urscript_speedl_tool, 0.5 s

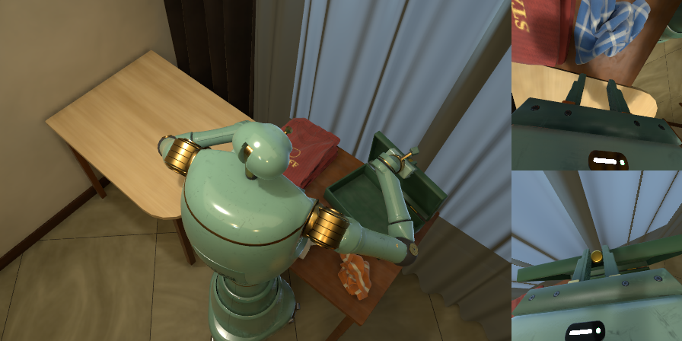R 603 1276 861, 70 54 47, 56 1 -83, 21. L -26 1439 956, 0 100 -1, -61 -1 -79, 39. Base. Camera 1615, 1 84 54, 100 -2 0

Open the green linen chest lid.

speedl(in_tool([0.053, 0.000, 0.084, 0.00, 0.09, 0.00]), a=5) # right
rq_move(212) # right
speedl(in_tool([0.000, 0.000, 0.000, 0.00, 0.00, 0.00]), a=5) # left
rq_move(164) # left
set_base([0.000, 0.000, 0.000])
